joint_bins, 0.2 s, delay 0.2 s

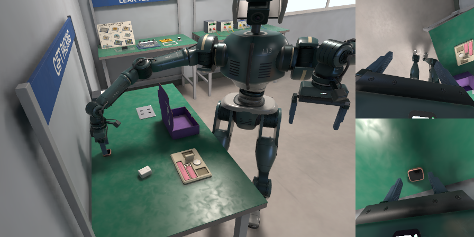R joints 81 60 -108 44 -74 69 -140, 480 -595 40, -1 -1 -100, 85 53 -1, 67. L joints 116 48 -98 98 108 -98 50, 455 229 319, 0 0 -100, 0 -100 0, 110. Torso joints 409. Base. Camera 1142 85 718, -78 -34 -53, -37 93 -6

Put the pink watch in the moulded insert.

125 125 129 122 130 128 125 142 128 128 128 127 128 128 128 255 128 128 128 128
